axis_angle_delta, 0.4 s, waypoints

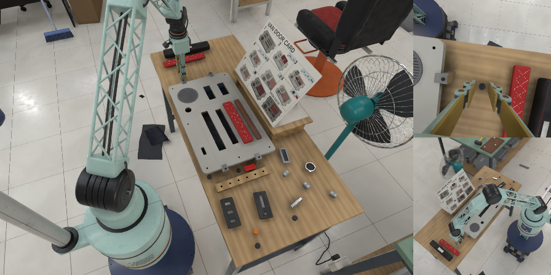R 728 -458 28, 0 0 -100, 100 0 0, 39. Base. Camera -403 -177 1036, 53 -20 -82, -36 -93 0

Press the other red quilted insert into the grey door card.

position: 1.9 -0.7 6.0; rotation: -0.73 0.01 -0.69 0.3; gripper: 6.0
base: 0.0 0.0 0.0
